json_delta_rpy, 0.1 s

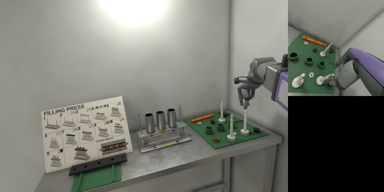R 656 -202 1031, 0 1 -100, 95 -32 0, 11, tips 15 24 122, 15 65 123, 6 36 86, -9 31 78, -18 32 70. Base. Camera 8 356 1366, 95 -12 -29, -16 -98 -14

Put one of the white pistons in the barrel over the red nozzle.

{"arm": {"position": {"x": -0.7, "y": -2.1, "z": -0.2}, "grip": 0.00, "thumb": {"thumb_x": 0.5, "thumb_y": 9.0, "thumb_z": -2.5}, "index": {"index_x": 0.8, "index_y": -9.4, "index_z": -1.9}, "middle": {"middle_x": 0.0, "middle_y": -1.2, "middle_z": -2.1}, "ring": {"ring_x": 0.0, "ring_y": -1.1, "ring_z": -2.3}, "little": {"little_x": 0.5, "little_y": -0.8, "little_z": -3.1}}}
